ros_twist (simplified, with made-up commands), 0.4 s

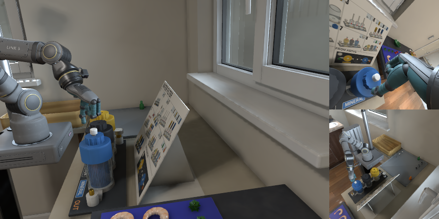R 365 -329 219, 0 0 -100, 71 -71 0, 20, tips 10 0 104, 17 31 57, 5 34 54. Base. Camera 484 -1009 449, 12 95 -29, 99 -14 -5

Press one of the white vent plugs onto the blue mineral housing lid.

twist: {linear: {x: -0.017, y: 0.040, z: -0.060}, angular: {x: 0.00, y: 0.00, z: 0.00}}
gripper: {position: 0.021}
thumb: {thumb_x: 0.000, thumb_y: 0.000, thumb_z: 0.000}
index: {index_x: 0.000, index_y: 0.006, index_z: -0.006}
middle: {middle_x: 0.000, middle_y: 0.000, middle_z: 0.000}
cmd_vel: {linear: {x: 0.000, y: 0.000}, angular: {z: 0.000}}
